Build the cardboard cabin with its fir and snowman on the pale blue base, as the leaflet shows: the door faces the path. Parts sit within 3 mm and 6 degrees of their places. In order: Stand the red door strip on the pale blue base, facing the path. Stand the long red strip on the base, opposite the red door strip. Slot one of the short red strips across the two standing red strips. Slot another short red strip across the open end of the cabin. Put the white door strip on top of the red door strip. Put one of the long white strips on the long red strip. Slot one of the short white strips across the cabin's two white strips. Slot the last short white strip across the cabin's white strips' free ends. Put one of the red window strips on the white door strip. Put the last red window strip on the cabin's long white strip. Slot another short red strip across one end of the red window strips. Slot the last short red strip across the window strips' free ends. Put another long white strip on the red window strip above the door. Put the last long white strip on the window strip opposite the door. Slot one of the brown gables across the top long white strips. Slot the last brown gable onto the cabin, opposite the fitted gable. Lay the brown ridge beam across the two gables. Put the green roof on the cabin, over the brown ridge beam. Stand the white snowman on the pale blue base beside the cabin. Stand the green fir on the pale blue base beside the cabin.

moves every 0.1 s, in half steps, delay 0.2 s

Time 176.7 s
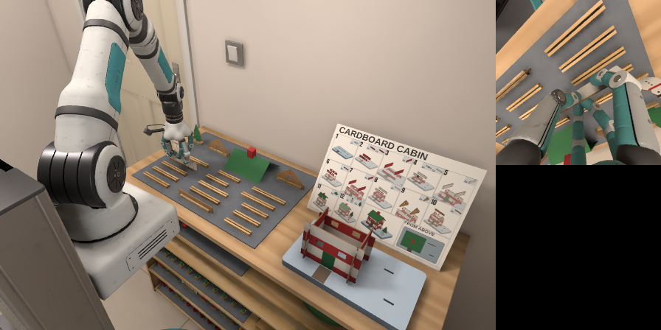C536 R439669496500600500561500579002t500494645i541487647m507508646r494509646l459487647e433528429

R588474437
R588474437
R588474437
R586474437
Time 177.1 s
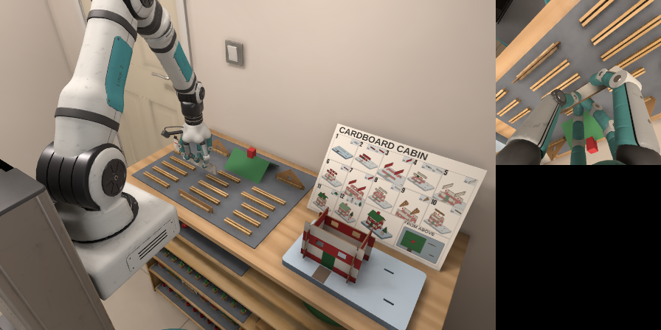C536 R459663482500600500561500579002t500494645i541487647m507508646r494509646l459487647e442521420

R586474437
R588476437
R588476437
R588474439
